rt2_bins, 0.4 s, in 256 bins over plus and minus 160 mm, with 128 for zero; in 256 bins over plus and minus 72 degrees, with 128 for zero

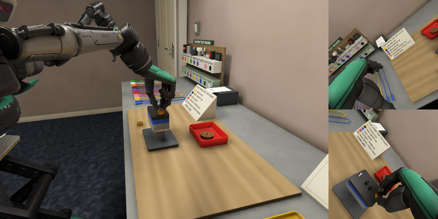R 567 -15 958, 0 -1 -100, 93 38 0, 8, tips 15 35 124, 24 58 126, 6 58 125, -10 40 66, -22 39 59. L 489 325 1067, 0 0 -100, -100 0 0, 96, tips 15 12 123, 21 -106 124, 4 -106 125, -12 -107 122, -28 -104 102. Camera 472 -537 1165, 19 90 -39, 98 -22 -3

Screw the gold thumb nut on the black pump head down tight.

0 128 127 128 127 128 202 235 128 128 128 128 128 128 128 128 128 128 128 128 128 128 128 128 128 128 128 128 128 0 128 128 128 128 128 128 128 128 128 128 128 128 128 128 128
